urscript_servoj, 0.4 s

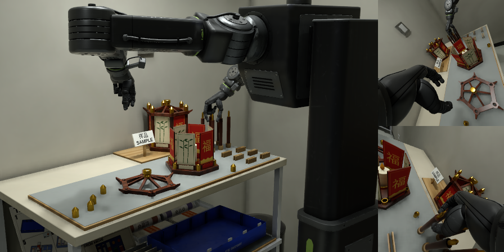R joints 79 34 -102 52 127 -43 -44, 647 -207 147, -10 10 -99, 71 71 0, 14, tips 13 21 104, 13 58 105, 5 36 63, -8 34 56, -18 33 50. L joints 117 81 -123 122 91 -45 -2, 450 275 284, 0 0 -100, -76 65 0, 43, tips 12 -11 104, 20 -67 105, 6 -67 105, -8 -34 55, -18 -33 50. Torso joints 823. Base. Camera -704 883 507, 79 -57 -22, -58 -81 0
servoj([1.3719, 0.5971, -1.7889, 0.9075, 2.2242, -0.7489, -0.7639]) # right
rq_move(210) # right
set_thumb([0.013, 0.021, 0.104]) # right
set_index([0.013, 0.058, 0.105]) # right
set_middle([0.005, 0.036, 0.063]) # right
set_ring([-0.008, 0.034, 0.056]) # right
set_little([-0.018, 0.033, 0.050]) # right
servoj([2.0461, 1.4181, -2.1554, 2.1322, 1.5855, -0.7857, -0.0267]) # left
rq_move(118) # left
set_thumb([0.012, -0.011, 0.104]) # left
set_index([0.020, -0.067, 0.105]) # left
set_middle([0.006, -0.067, 0.105]) # left
set_ring([-0.008, -0.034, 0.055]) # left
set_little([-0.018, -0.033, 0.050]) # left
set_torso([0.823])
set_base([0.000, 0.000, 0.0000])

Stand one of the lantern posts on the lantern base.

servoj([1.3491, 0.5856, -1.7779, 0.8855, 2.2245, -0.7424, -0.7816]) # right
rq_move(214) # right
set_thumb([0.013, 0.022, 0.104]) # right
set_index([0.013, 0.056, 0.105]) # right
set_little([-0.018, 0.033, 0.051]) # right
set_thumb([0.013, -0.012, 0.104]) # left
set_base([0.000, 0.000, 0.0003])
